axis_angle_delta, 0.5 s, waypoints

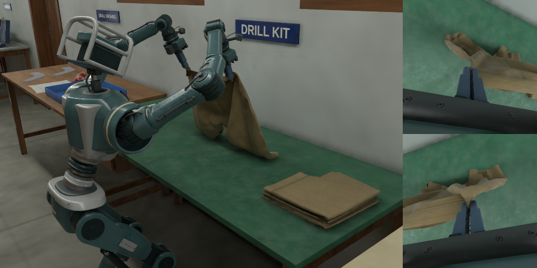R 501 -212 1164, 39 9 -92, 2 -100 -9, 4. L 497 92 1167, 37 -17 -91, 4 -98 19, 3. Base. Camera -541 -1436 1519, 55 76 -35, 80 -60 -4

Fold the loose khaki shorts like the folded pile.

right position: -0.1 0.0 5.5; rotation: -0.86 0.14 -0.50 0.2; gripper: 0.0
left position: 0.0 0.0 5.5; rotation: 0.83 -0.41 -0.36 0.1; gripper: 0.1
base: 0.0 0.0 0.0
